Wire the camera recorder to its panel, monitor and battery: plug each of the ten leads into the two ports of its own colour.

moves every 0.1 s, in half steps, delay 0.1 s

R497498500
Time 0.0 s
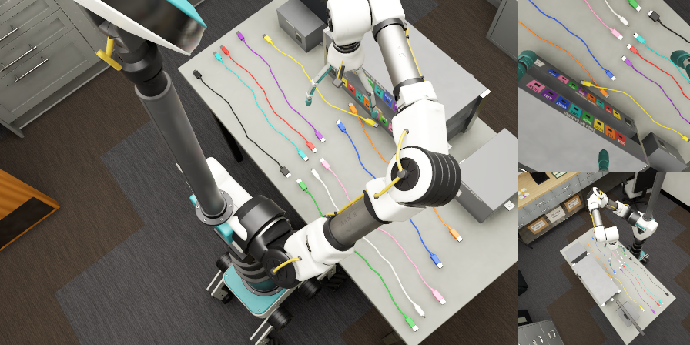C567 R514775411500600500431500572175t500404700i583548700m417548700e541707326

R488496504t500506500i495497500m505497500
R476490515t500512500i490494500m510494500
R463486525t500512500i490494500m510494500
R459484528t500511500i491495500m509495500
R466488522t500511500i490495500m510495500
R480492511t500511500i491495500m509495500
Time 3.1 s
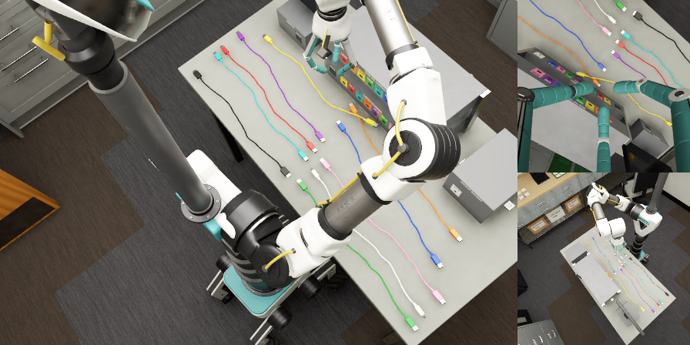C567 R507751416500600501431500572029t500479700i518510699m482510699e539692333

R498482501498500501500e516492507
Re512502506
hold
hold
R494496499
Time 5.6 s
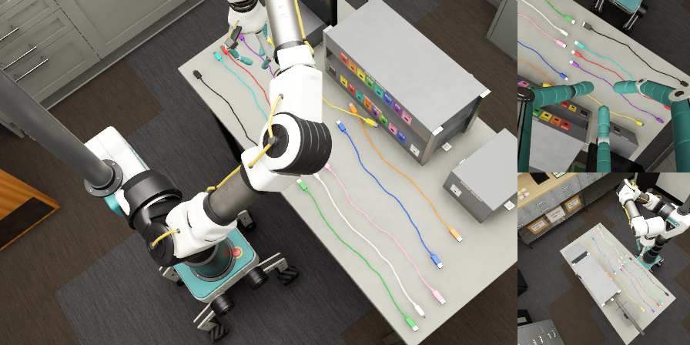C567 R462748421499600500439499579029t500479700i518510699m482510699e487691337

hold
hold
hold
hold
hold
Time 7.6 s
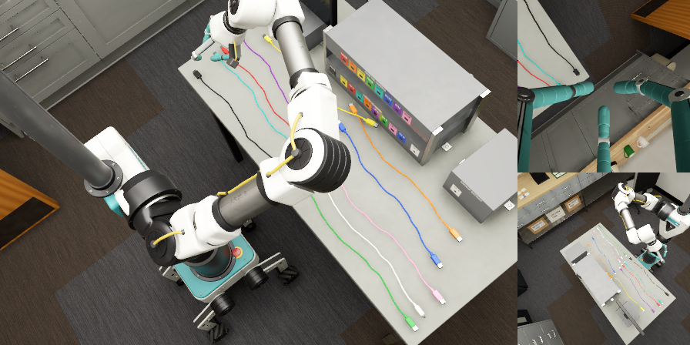C567 R424753436440575527428434523029t500479700i518510699m482510699e496701332

R449480551557498542500e534548469
R472484559558508535500e532550470
R493492564557518525500e531550472
R516508569552526513500e530552479
R530526572547532498500e524546487
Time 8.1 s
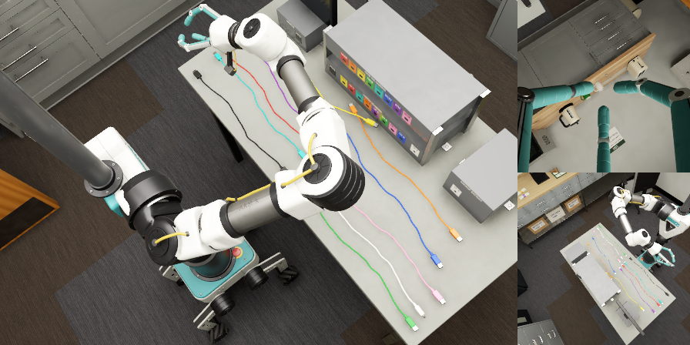C567 R418749451428542555446416494029t500479700i518510699m482510699e502710327

R540546573542536483500e520542497
R545562571537536469500e516538507
R547574564530534453500
R547584558524532439500e506530534
R544586549520528429500e502528544
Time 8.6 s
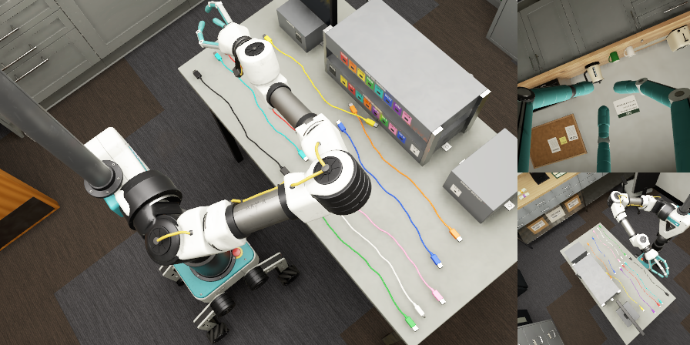C567 R430762467454538580426434488029t500479700i518510699m482510699e505717330

R543586539513522422500e497522548
R541584527505518418500e494518551
R541580515498514414500e492516554
R540578500491510412500e490520555
R540572489484506414500e489522554
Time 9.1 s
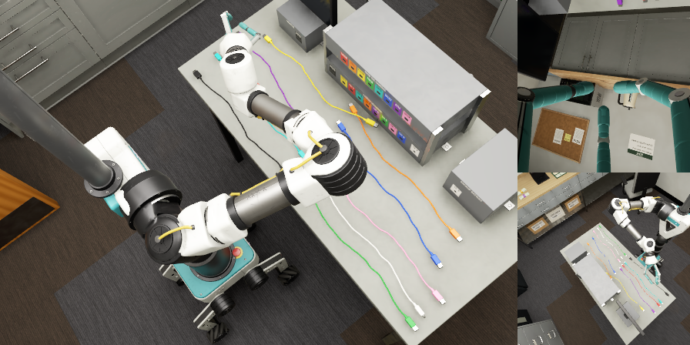C567 R442781473491551586401488497029t500479700i518510699m482510699e503722342

R540566477480502415500e487520550
R537560469474500418500e486516548
R535554462471498421500e483516548
R532544456469498427500e486522545
R530536453467496431500e485518541
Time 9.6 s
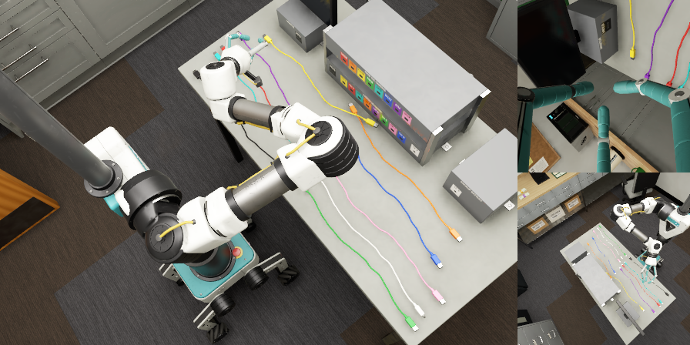C567 R454796464528561574414550491029t500479700i518510699m482510699e500727353

R525528452467494436500e487518535
R522522452467494442500e489516531
R520514455469494446500e486514531
R515508459470494453500e487514527
R511506463473494459500e492516523
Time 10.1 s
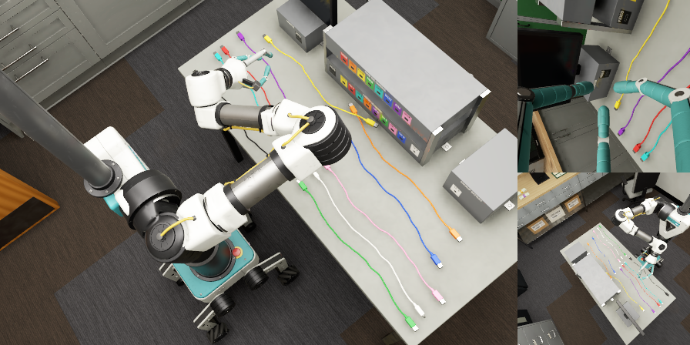C567 R461800454550561562441576472029t500479700i518510699m482510699e497730360

R508502469476496465500e496512518
R507500473480496472500e494510514
R504498482484498479500e494506511
R501498487489498486500e497504506
hold
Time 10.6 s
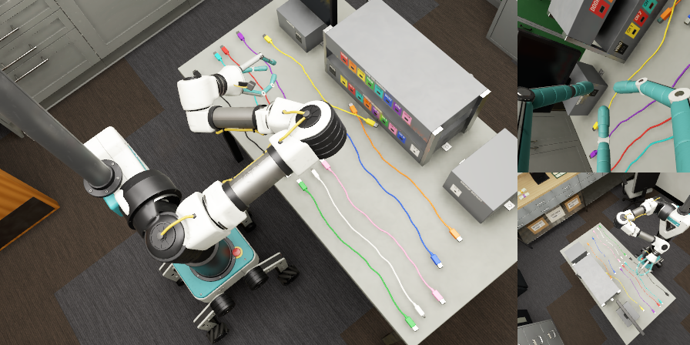C567 R463801448558559556456581461029t500479700i518510699m482510699e496732364

R499498496
hold
hold
hold
R494484494500506500500
R496474487500510500500
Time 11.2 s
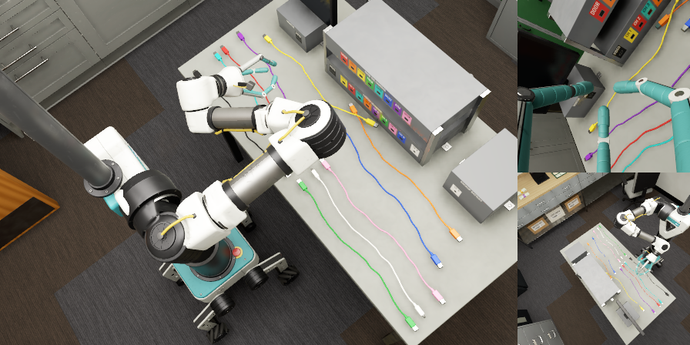C567 R463801448559559555457581460029t500479700i518510699m482510699e496732364

R513480482499518499500
R538504479499526499500
R572538479499532499500
R598566479500536500500
R614584478501540499500
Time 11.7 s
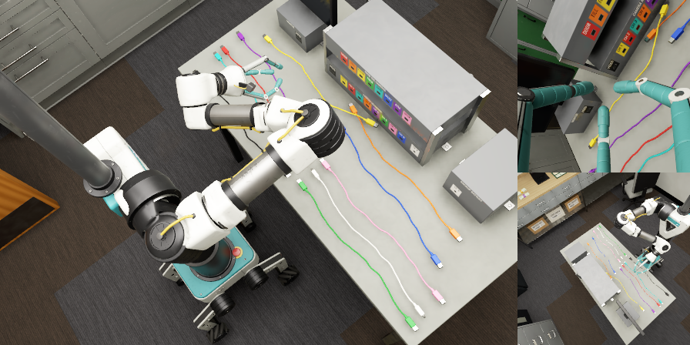C567 R472801443567559544451581467029t500479700i518510699m482510699e497734363

R622590477501542499500
R622592477499542499500
R624592477499542499500
R624592477500540500500
R623594478501540499500
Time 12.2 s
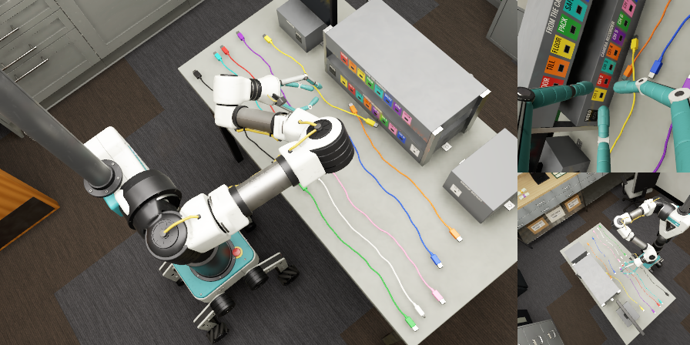C567 R499821437578559521443581484029t500479700i518510699m482510699e501747359

R609594481501538499500
R589592484500532500500e496558507
R557580491500524500500
R530562496500514500500
R508538497
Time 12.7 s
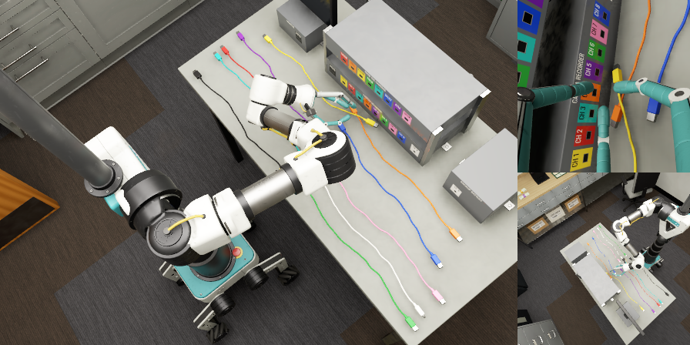C567 R521843432581559501441581499029t500479700i518510699m482510699e501759359

R500516500500502500500
hold
hold
hold
hold
R509506508501514496500t500502500i498499500m502499500
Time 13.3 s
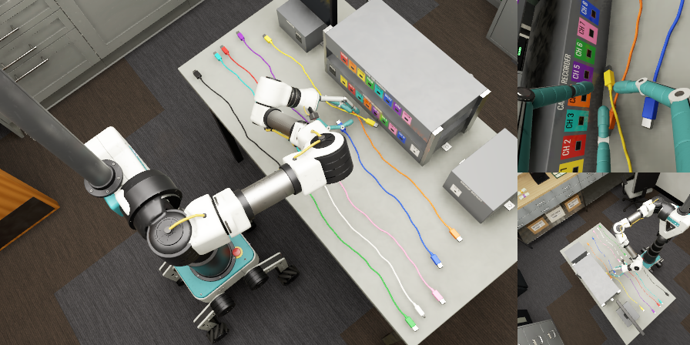C567 R521845432581559500441581500029t500479700i518510699m482510699e500761360

R521518515500528492500t500504499i496498499m504498499
R533538524499540490500t500502500i499499500m501499500
R538550524499544490500
R534554517500536492500
R527548507501522493500t500503500i498499501m502499501
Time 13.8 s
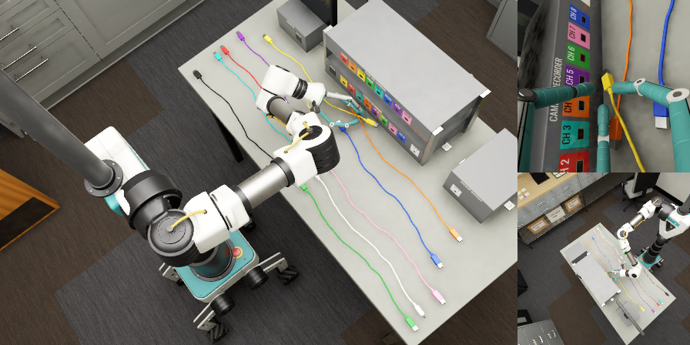C567 R529854434581554477448584515025t500481700i516509699m484509699e491772371

R516532501t500505500i496498501m504498501
Rt500505500i496498500m505500500
R501508496497500500500t500503499i497498499
R499504496497500500500t500507498i491496497m512500497
Rt500510496i486493495m517498495
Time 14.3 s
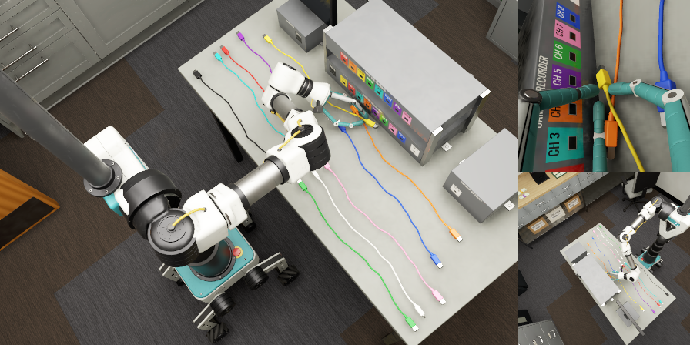C567 R530856434581553475450585517012t500489699i511505699m487501698e488775373

Rt500512496i483492494m518496494
Ri488494495
R494500497t500507498i489495496m511498497
R486498492t500508497i488494495m513497496
R477498483t500509497i487493494m514496495
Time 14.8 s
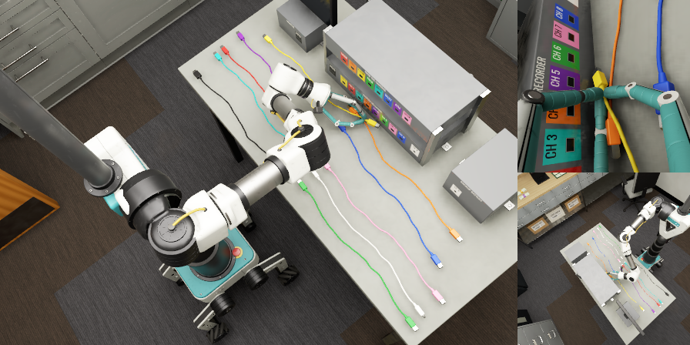C567 R529857434581552474450585516001t500493697i506503698m493499697e488775373

R469496477e510492490
R465498473m514497495
R466498475t500509497
R467496476i487493495
R476496485t500505499i492496497m509500498
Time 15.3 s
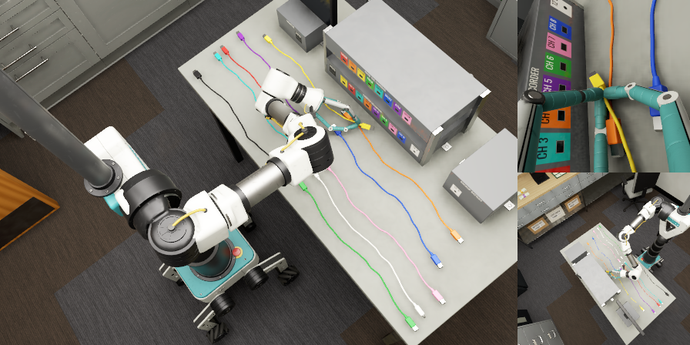C567 R523856429581553475450585516000t500494697i505503698m493499697e491774371

Rt500496501i502501500m500505501
Rt500490502i508505502m494508502
Rt500490502i509505502m493509502
Ri509505502m493510502
Ri507505501m496505501
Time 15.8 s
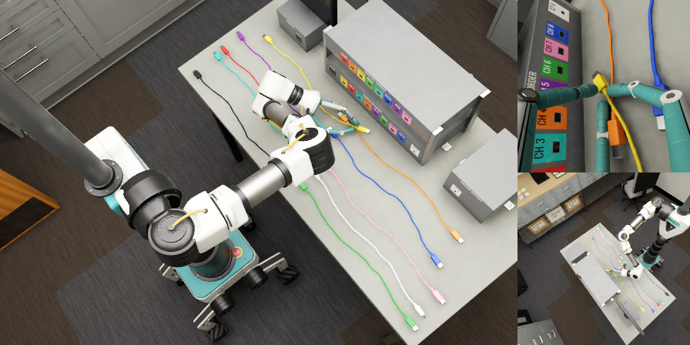C567 R522856428581553474450585516019t500483699i513505699m485509699e491774371

Ri506505501
R497496500t500497500i507507501m498501500
R493482501500502500500t500496500i508508501m498501500
R487464507501508501500i508508501
R477448517503520506500i504505500m499500500e486474525
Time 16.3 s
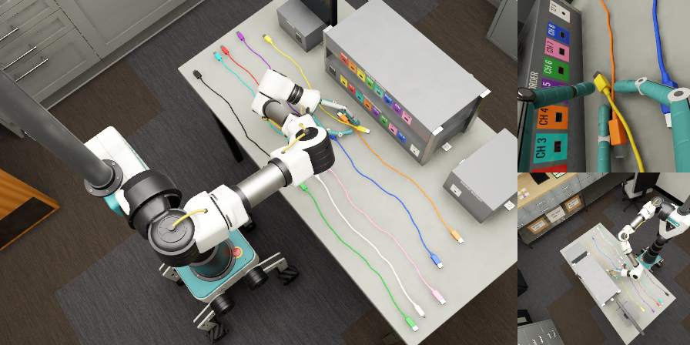C567 R522854428580553473450585517031t500480700i521513700m483510700e491773371

R468442527504532507500i498498500e469460548
R462450530503534508500i496496500e459454558
R465462527504530507500i496496500e459458555
R476478516503520506500e473474533
R489488506
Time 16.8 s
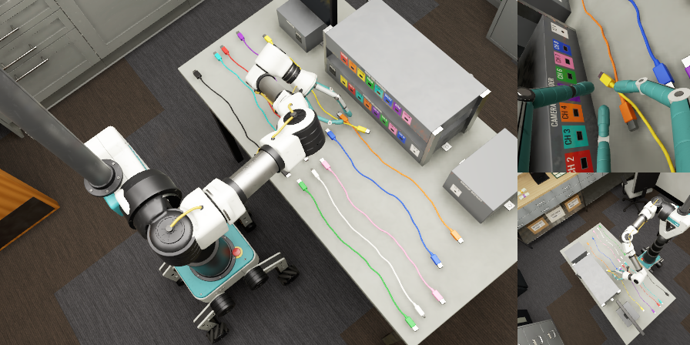C567 R514845433570558458450581530028t500479700i518510700m483510700e484765381

hold
hold
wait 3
R499498501
R499496501
hold
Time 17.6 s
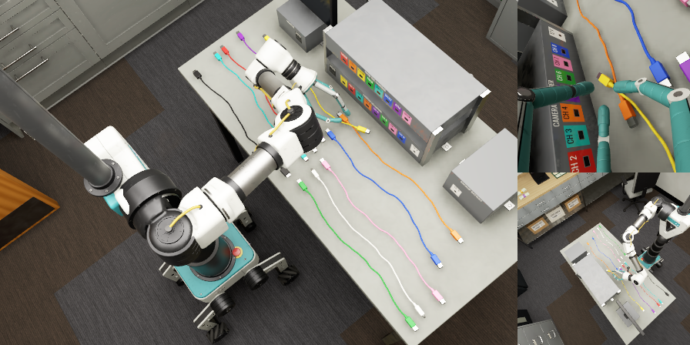C567 R515845433569559458450581531028t500479700i518510700m483510700e484765381

hold
R514506489499496499500t500499500i501501500m499500500
R532516479499490499500
R555534464500484500500
R566546459500482500500
R558552464500486500500
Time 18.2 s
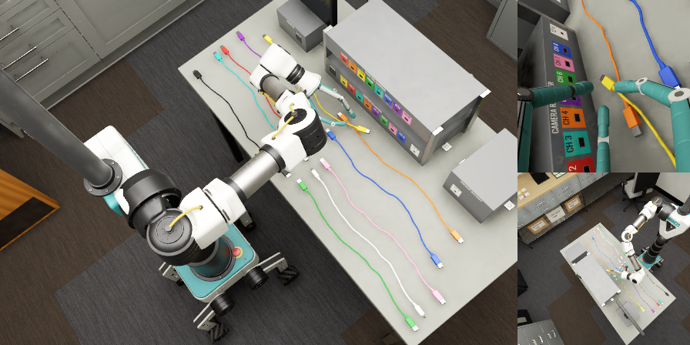C567 R521848429572558462448581527030t500479700i519511700m482510700e489765375

R538546476500490500500
R518530490
hold
Ri500501500
hold
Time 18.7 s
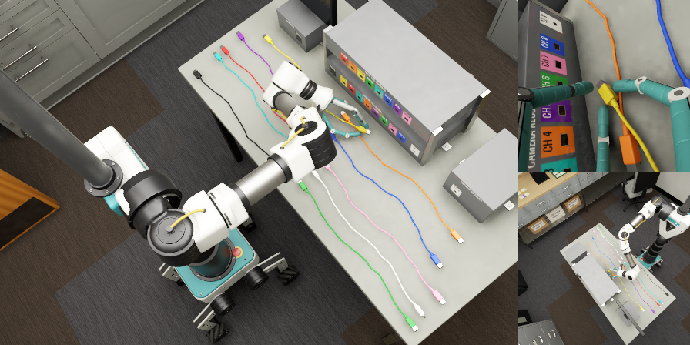C567 R528856425574558466447581524029t500479700i519508699m482510700e491768372

Ri500503501
R499500499501500499500t500503500i498502501m503499500
R499500496504500499500t500504499i496501500m505498499
R500502494507500501500t500510497i487495496m513492495
R499500496507500501500t500501500i498502500m502499499e508492491
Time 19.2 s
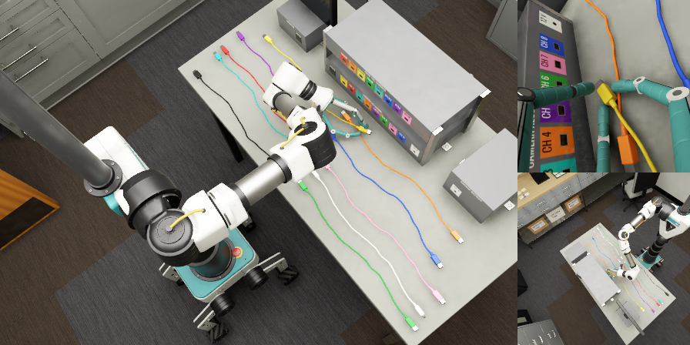C567 R529856425574559467447581525018t500484698i515506698m487507698e492768371

R499498499t500506498i490497497m509495497
Rt500497502i502504502m498503502
R497498500t500499502i503504502m497503502
Rt500501502
Rt500505500m499501500
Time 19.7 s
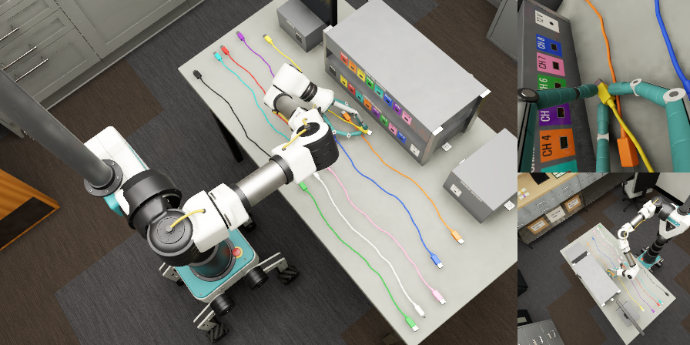C567 R529856425574560468447580527018t500485700i513506698m485509700e493767370

Rt500503499i497500500m505497499
Rt500508497i488495497m515492495
Rt500501500i497500501m504498500
Rt500504499i495499499m506497498
Rt500511496i484494494m517491493
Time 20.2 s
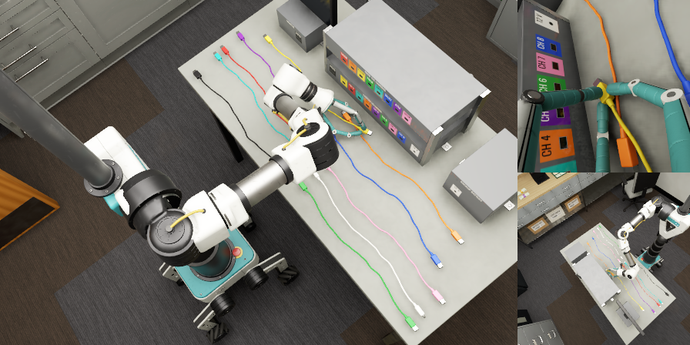C567 R529857425574560468446580527011t500491699i512504699m487506700e493767370

Rt500520492i474488488m528485487
Ri474488488
Rt500515494
R499496501497500500500t500513495i476489490m524488489
R499494501496500501500t500512495i478490490m523489490
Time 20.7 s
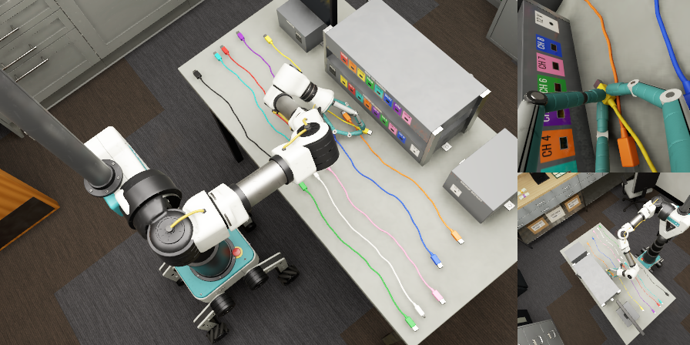C567 R529857425574560468446580527005t500497697i511503698m489505699e493767370

R499488501496500501500t500511496i479491491m522490491
R497482500t500513495i477489490m524488489
R497476500t500514494i474488488m526487488
R497476500t500515494
Rm527486488
